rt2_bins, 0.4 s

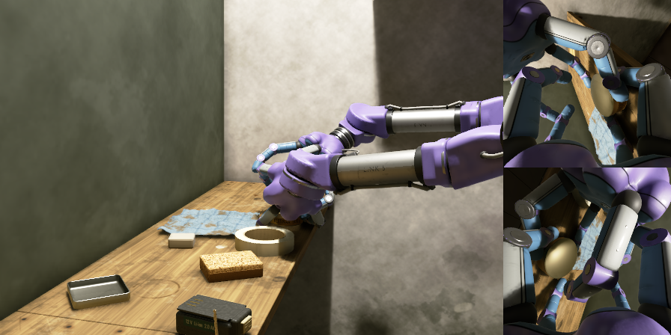R 850 -24 78, 45 71 -55, 82 -8 57, 139, tips 0 -80 179, 78 -1 179, 0 79 179, -79 0 179. L 841 -35 56, 54 -74 -39, -73 -20 -65, 94, tips 0 62 179, 51 0 177, 0 -51 177, -63 -4 179. Camera 276 1041 341, 52 -84 -17, -85 -53 1

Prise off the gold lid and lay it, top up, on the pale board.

0 130 131 124 128 128 128 104 128 138 128 117 128 128 128 118 128 138 128 128 128 128 128 128 128 128 152 128 128 128 128 128 128 128 128 128 128 128 128
